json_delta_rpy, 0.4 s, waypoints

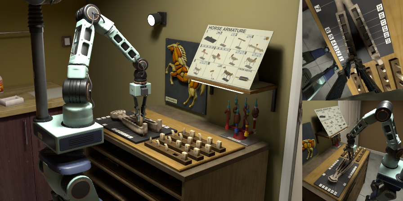R 413 65 121, -1 -1 -100, 100 -8 -1, 16. Base. Camera -711 -1538 767, 57 77 -27, 80 -60 1

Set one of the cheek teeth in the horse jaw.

{"arm": {"position": {"x": 2.8, "y": 0.4, "z": -10.0}, "grip": 0.00}, "base": {"forward": 0.2, "left": 0.3, "turn_left": 0.0}}
